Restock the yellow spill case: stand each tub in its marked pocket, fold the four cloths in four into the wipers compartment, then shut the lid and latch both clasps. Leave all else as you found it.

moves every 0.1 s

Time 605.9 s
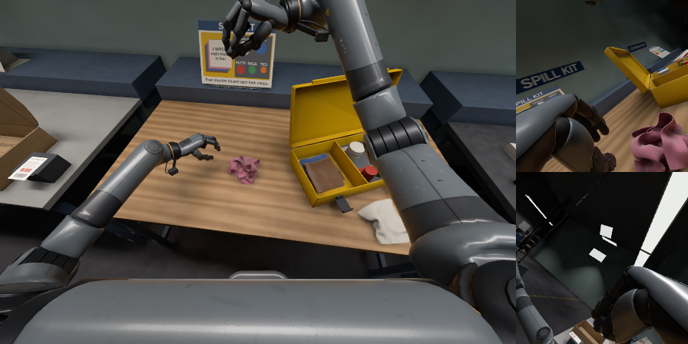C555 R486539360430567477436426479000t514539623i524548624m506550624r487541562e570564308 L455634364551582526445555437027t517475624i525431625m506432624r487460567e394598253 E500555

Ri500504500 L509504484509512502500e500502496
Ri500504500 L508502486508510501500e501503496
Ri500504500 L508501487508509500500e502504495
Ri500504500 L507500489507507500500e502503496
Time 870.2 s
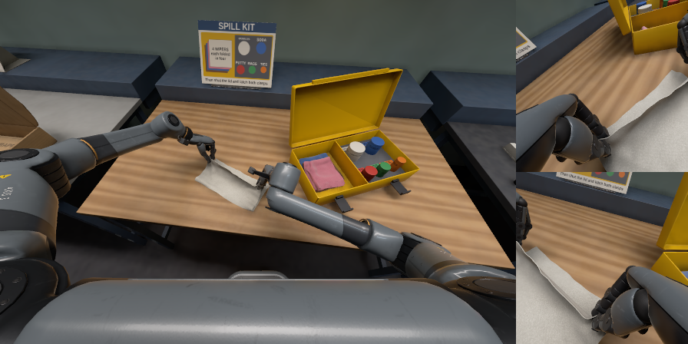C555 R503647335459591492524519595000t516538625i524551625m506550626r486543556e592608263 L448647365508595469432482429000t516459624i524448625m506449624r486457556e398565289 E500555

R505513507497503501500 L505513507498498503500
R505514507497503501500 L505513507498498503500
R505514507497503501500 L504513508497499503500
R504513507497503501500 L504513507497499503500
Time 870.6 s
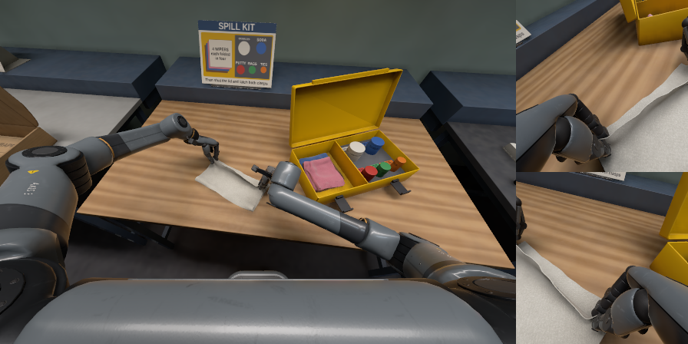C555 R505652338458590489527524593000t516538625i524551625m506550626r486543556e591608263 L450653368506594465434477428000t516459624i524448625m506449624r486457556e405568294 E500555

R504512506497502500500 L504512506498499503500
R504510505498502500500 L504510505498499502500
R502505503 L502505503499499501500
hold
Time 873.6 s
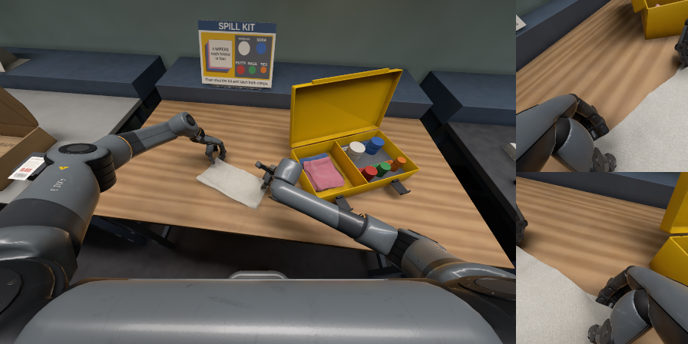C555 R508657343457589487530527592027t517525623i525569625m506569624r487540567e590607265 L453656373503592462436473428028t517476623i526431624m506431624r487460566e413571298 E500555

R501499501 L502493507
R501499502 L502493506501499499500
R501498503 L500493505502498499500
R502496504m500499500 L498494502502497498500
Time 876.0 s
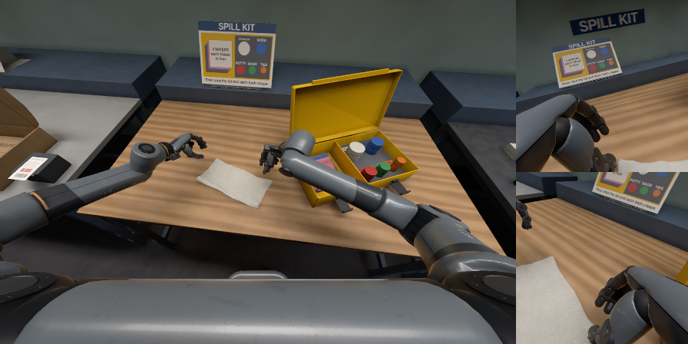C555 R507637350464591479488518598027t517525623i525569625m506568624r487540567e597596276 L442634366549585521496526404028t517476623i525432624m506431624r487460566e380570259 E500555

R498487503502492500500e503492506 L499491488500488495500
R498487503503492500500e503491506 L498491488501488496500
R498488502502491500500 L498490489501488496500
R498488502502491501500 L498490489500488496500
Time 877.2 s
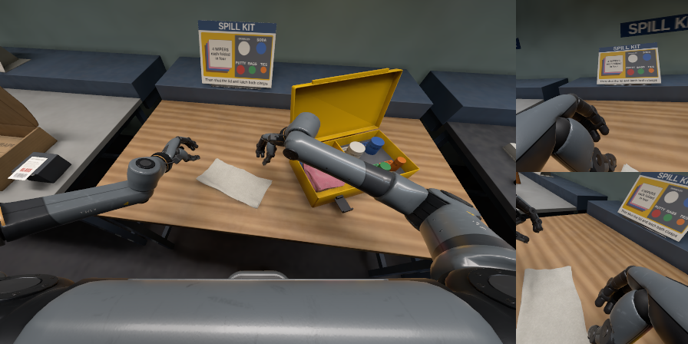C555 R505627352468592477465511593027t517525623i525569625m506568624r487540567e599589281 L441625356547578541536525410028t517476623i525432624m506431624r487460566e376559252 E500555

hold
R499501500500498500500t500494500i501506500m500506500 L503501499499499500500t500506500i501494500m500494500
R497502500501496500500t500488500i501511500m500512500 L505502497498497500500t500511500i501488500m500488500
R495504501501494500500t500484500i501516500m500516500 L508503495497495501500t500516500i501484500m500484500
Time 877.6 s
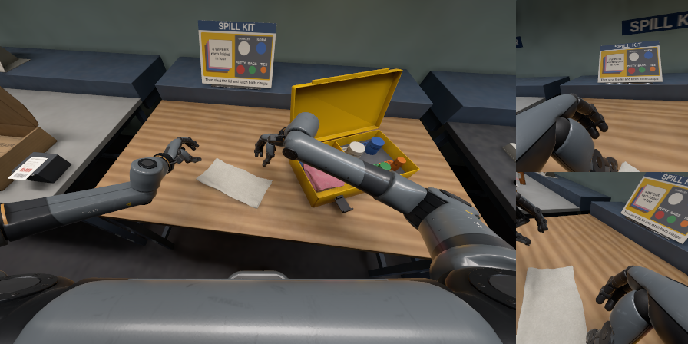C555 R504627353469592476461510591044t517517624i526577625m506577624r487540567e598589282 L442626356546579541538524411044t517483623i526423624m506422625r487460566e376559252 E500555

R493505501502492500500t500487500i501513500m500513500 L510505493496494502500t500513500i501487500m500487500
R491506501503490500500 L512508492495492503500m500493500
R490507501503488500500 L514509491494491503500
R489507501503487500500 L515509490493490503500
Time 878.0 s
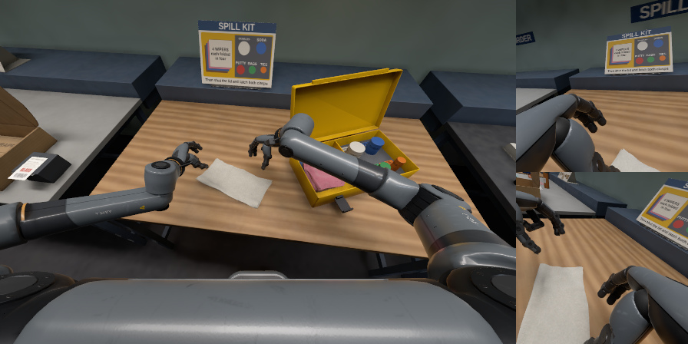C555 R501630353473593476447507584064t517507624i527587625m506587624r487540567e596588284 L447629352538583540548519414064t517493623i527413624m506413625r487460566e377563256 E500555

R489507501503487500500 L516509490493490503500
R489507501503488500500 L516510489493490504500
R490507501504488501500 L516509489493490504500e512517518
R490507501504487501500 L516509490493490503500e513517518
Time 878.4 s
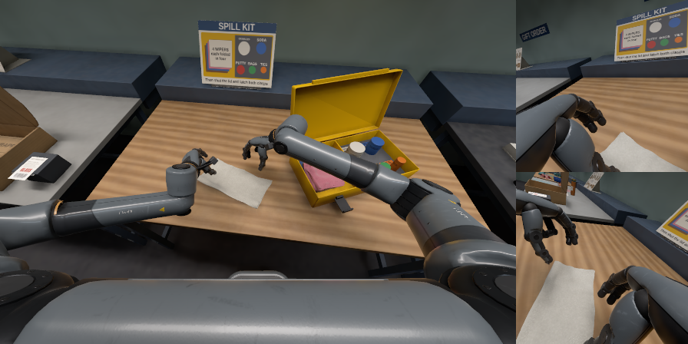C555 R497633353477594476434503575064t517507624i527587625m506587624r487540567e592588287 L453633348529588536558513420064t517494623i527413624m506413625r487460566e382570263 E500555

R489507501503487500500 L516509490493490503500e515519518
R489507501503488500500 L515509490493490503500
R490507502503488500500 L515509491493491503500
R490507501503488500500 L516510491493491503500
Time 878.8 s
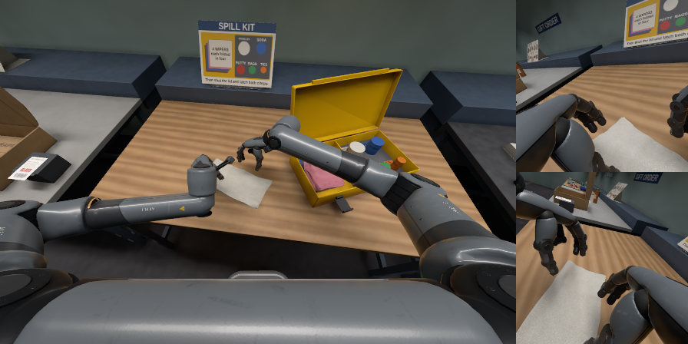C555 R492637354482596476419500559064t517507624i527587625m506587624r487540567e587587291 L460638343520593530570508429064t517494623i527413624m506413625r487460566e388578270 E500555

R489507501504487500500 L516511490494490503500
R489508501504487500500 L516515489494490503500
R489510501503488500500 L516519490494492503500
R488515503503489500500 L513520493496494502500
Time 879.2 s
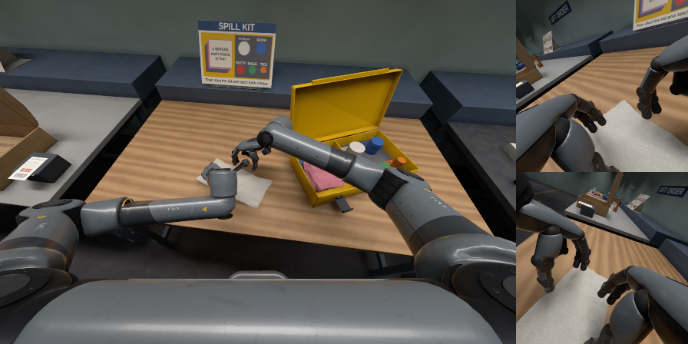C555 R487641355487597478409497542064t517507624i527587625m506587624r487540567e581587294 L467645339512596524579505439064t517494623i527413624m506413625r487460566e398588275 E500555

R488520504503491500500 L510518495497496501500e514511506
R489521505502493500500 L507517496498497501500
R492519504501495500500 L506515497499498501500
R494516504501497500500 L506515496499499501500
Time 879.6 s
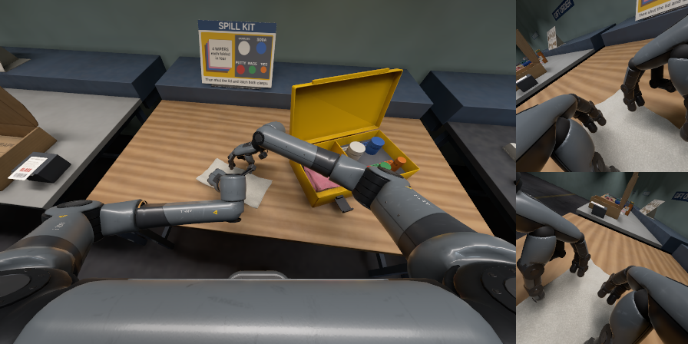C555 R483649356489597479406496534064t517507624i527587625m506587624r487540567e572588296 L470651337510597522581505442064t517494623i527413624m506413625r487460566e404593277 E500555

R494516503501497500500 L505515497499499500500
R495515503 L503513498499499500500
R497514502501499500500 L501511499
R499511501 L500508500
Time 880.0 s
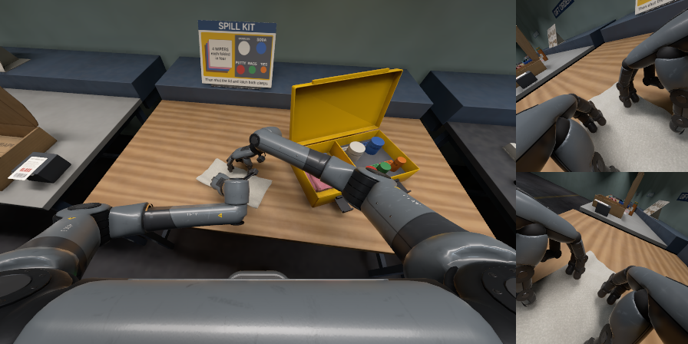C555 R481656358490597480405496530064t517507624i527587625m506587624r487540567e567590297 L471658336509597521582505443064t517494623i527413624m506413625r487460566e406595276 E500555

R500509500 L500507500
R500507500 L501506499
R500507500 L500506499
hold
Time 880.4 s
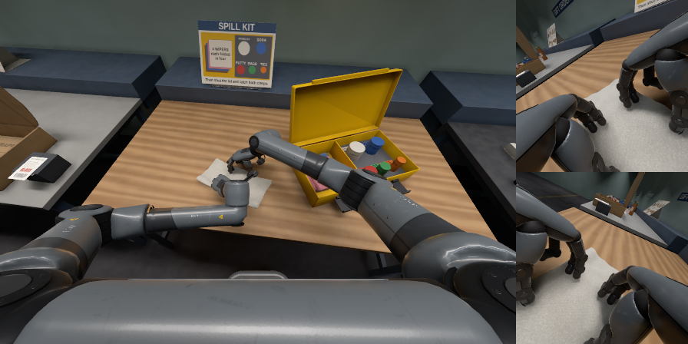C555 R481658358489597480405496530064t517506624i527587625m506587624r487540567e565591297 L471660336509597521582505443064t517494623i527413624m506413625r487460566e407596276 E500555

hold
L500502501
hold
Rt500504500i500497500m500497501 Lt500495500i500504500m500503500
Rt500510500i499491500m500492501 Lt500490500i499510500m500508500
Rt500513500i499488500m500488500 Lt500486500i499513500m500512500
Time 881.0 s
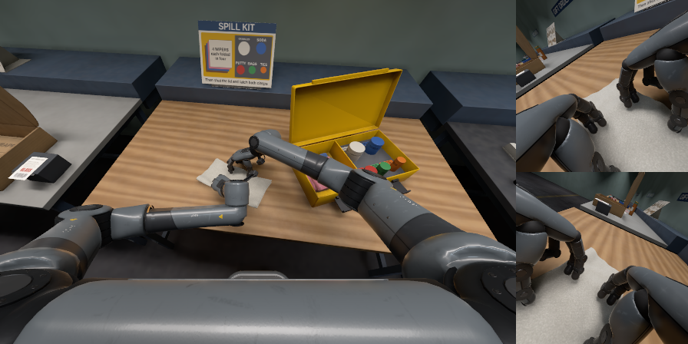C555 R480658358489598481405495530058t517510624i527584625m506585625r487540567e565591297 L471660337510597521582504442058t517491623i527417624m506416625r487460566e407596276 E500555

Rt500512500i499488500m500488500 Lt500488500i499512500m500512500
Rt500510500i499488500m500488500 Lt499489500i499511500m500512500
Rt500509500i500495500m500489500 Lt499491500i500504500m500505500
Rt500502500i500495500m500495500 Lt500492500i500504500m500505500
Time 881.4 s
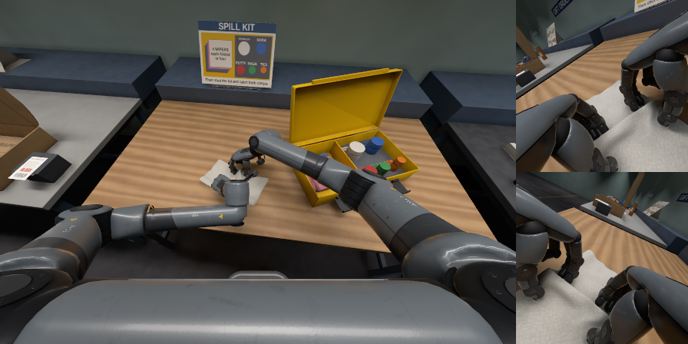C555 R480658358489598481405495530030t517523624i526569625m506571624r487540567e565591297 L471660337510597521582504442031t517478624i526431624m506430625r487460566e407596276 E500555

Rt500503500m500496500 Lt500497500m500504500
Rt500501500i500498500m500499500 Lt500500499i500500501m500501500
Rt500506498i500497499m500497499r500500498 Lt500496499i500502500m500503499r500500499
Rt501510498i500495499m500495499r500500497 Lt500491498i500504499m500505498r500500497
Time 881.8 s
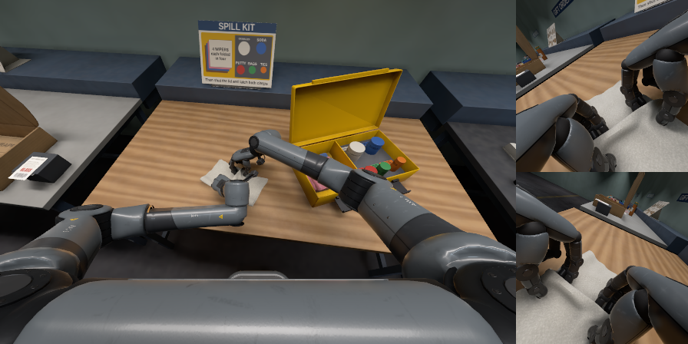C555 R480658358489597481405495530025t517526623i525566624m506568624r487540566e565591297 L471660337509597521582505442026t517475623i525432625m506432625r487460566e407596276 E500555

R502503500r500500497
Rr500500497 Lt500494499i500503499m500504499r500500497
Ri500498500m500497500r500500497 Lt500496500m500503500r500500497
Rt499500500i500499500r500500497 Lr500500497
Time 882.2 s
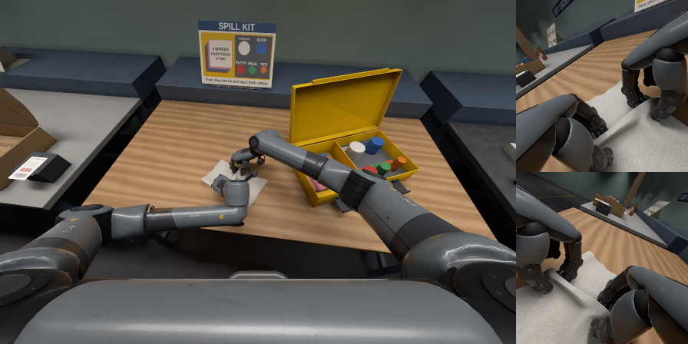C555 R480658358489597481405495530013t518534622i525562624m506565623r487540563e565591296 L471660337509597521582505442014t517467622i525436624m506436623r487460563e407596276 E500555

Rt499498501r500500497 Lt500499500i500501500r500500497
Rm500499501r500501498 Lt500501500r500499497
Rt500497501i500501501m500500501r500501500 Lt500502501i500500501r500499499
Rr500501502 Lt500503501m500500501
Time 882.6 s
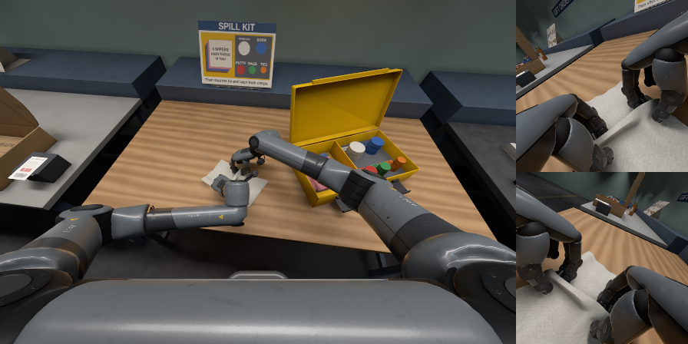C555 R480658358489597481405495530015t517531623i525562624m506563623r487541560e565591297 L471660337509597521582505442013t517467623i525437624m506437623r487459559e407596276 E500555

Rm500500501r500500503 Lt500503501r500500502
Ri500499500 Lm500501500r500500503
Rr500499502 Lm500501500r500500503
Rr500499502 Lr500500503
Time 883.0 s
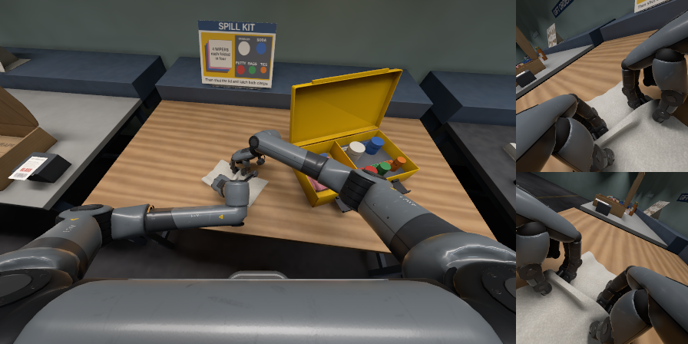C555 R480658358489597481405495530015t517531623i525562625m506563624r487541563e565591297 L471660337509597521582505442015t517468623i525437624m506437624r487459562e407596276 E500555

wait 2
Rr500500501 Lr500501501
hold
Lr500500501
hold
Rt500501500m500499501r500500501 Lt499500500i500501500r500500501
Rt500505499i500498499m500497500r500501500 Lt500496499i500503499m500503499r500500499
Rt500509498i500496499m500495499r500500497 Lt501492498i500505499m500505499r500500497
Rt501510497i500495498m500495498r500500497 Lt501491498i500505499m500505499
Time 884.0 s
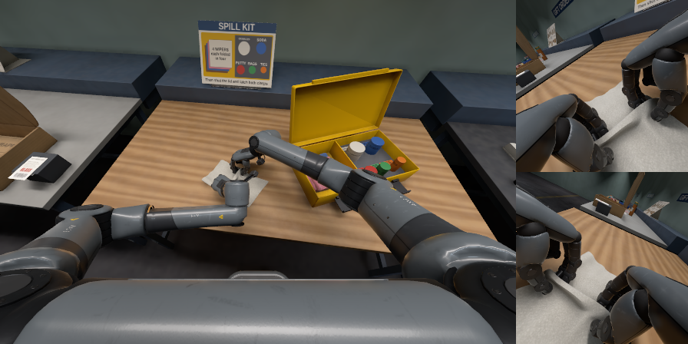C555 R480658358489597481405495530009t517535622i525559624m506561624r487541564e565591297 L471660337509597521582505442009t517465622i525440624m506439623r487459564e407596276 E500555

Ri500496499m500496499r500500497 Lm500504499r500500497
Rr500500497 Lt500495498i500503499m500504499r500500497
Rt500504499 Lt500495498
Ri500497499r500500497 Lr500499497
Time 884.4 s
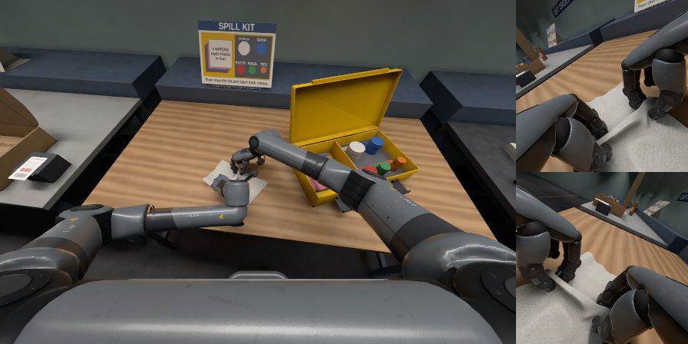C555 R480658358489597481405495530003t518538621i525558624m506559623r487540560e565591296 L471660337509597521582505442004t518462621i525442623m506441623r487459560e407596276 E500555

Rt500504499m500497499 Lt500495499
Rt500505499i500496499r500501498 Lr500499498
Lr500499498
Rr500501499 Li500503499m500504499
Rm500497500r500501499 Lt500495498
Rr500501499
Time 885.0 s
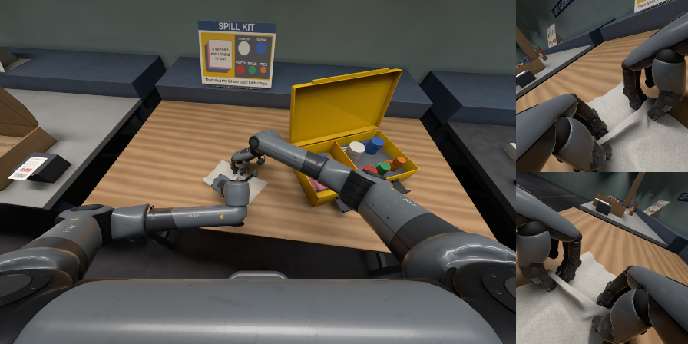C555 R480658358489597481405495530002t518539622i524558624m506557623r487542557e565591297 L471660337509597521582505442003t518461622i525442623m506442624r486458556e407596276 E500555

hold
Rt500508498i500494499m500496499 Lt501492497i500505499m500504498
Rt501510496i499493498m500495498 Lt501490497i500506499m500506498
Rt501511496i499492497m500495498
Rt501512496m500495498 Lt501489496
Lt501488496i499507498m500507497
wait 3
R501500500 L500500500
R501498500 L500497500e499496502
